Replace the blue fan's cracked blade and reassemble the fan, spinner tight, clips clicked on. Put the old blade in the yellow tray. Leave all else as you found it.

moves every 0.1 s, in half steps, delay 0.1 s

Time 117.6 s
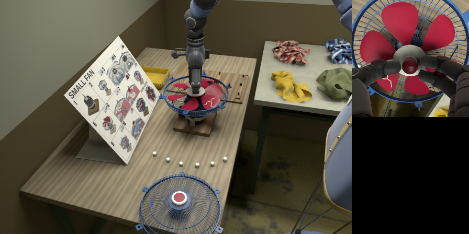C539 R514656487500600500521500598031t500472659i515526660m485526660e593528550

R502498499500596500500e497524518
R502498499500596500500
R501498497500596500500e495520510
R500498496500598500500
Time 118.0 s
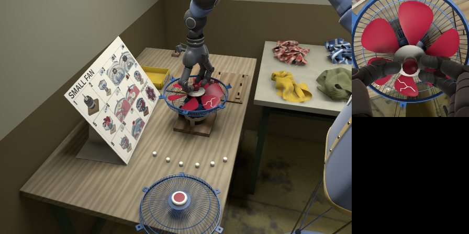C539 R514656488500600499580500560031t500472659i515526660m485526660e593532553

R501498497502596499500
R501498497502592499500e495520510
R500498500500590500500e499504503
R502496499500592500500e501500502
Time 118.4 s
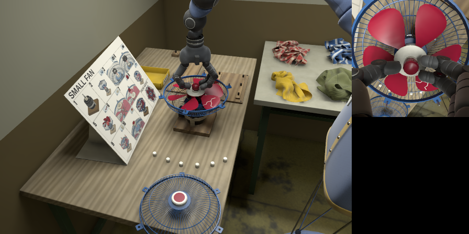C539 R514656488500600500600500494031t500472659i515526660m485526660e592535555

R502496496500594500500
R502498496500596500500e498520511
R502498499500596500500
R502498499502596499500
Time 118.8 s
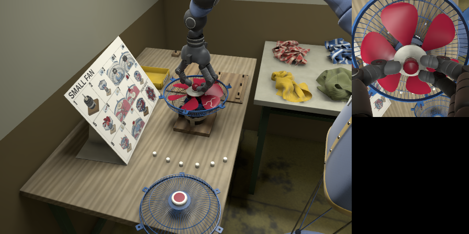C539 R514656488500600500572500431031t500472659i515526660m485526660e592537556

R501498497502596499500e495520510
R501498494500596500500
R502498496500596500500e498518511
R503498498500598500500
